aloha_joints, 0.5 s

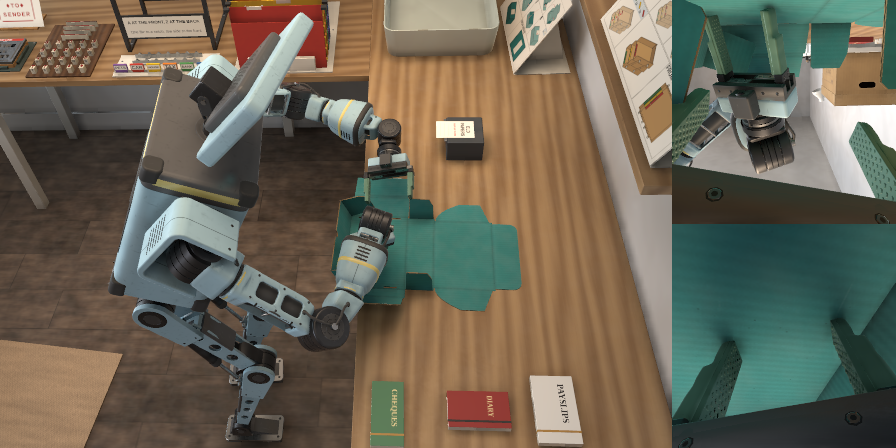R joints 73 16 -67 97 61 -87 141, 425 23 777, -9 31 -95, -95 -30 0, 71. L joints 63 46 -50 85 135 -66 75, 489 149 866, -8 -97 -22, 96 -13 25, 110. Torso joints 414. Base. Camera 415 -1178 2265, -4 66 -75, 100 -2 -7
[1.098, 0.796, -0.875, 1.485, 2.355, -1.146, 1.306, 1.00, 1.278, 0.271, -1.163, 1.685, 1.070, -1.514, 2.468, 0.64, 0.414, 0.000, 0.000, 0.000]

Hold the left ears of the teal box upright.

[1.347, 0.705, -1.032, 1.283, 2.268, -1.181, 1.690, 1.00, 1.263, 0.272, -1.176, 1.675, 1.054, -1.494, 2.459, 0.65, 0.413, 0.000, 0.000, 0.000]
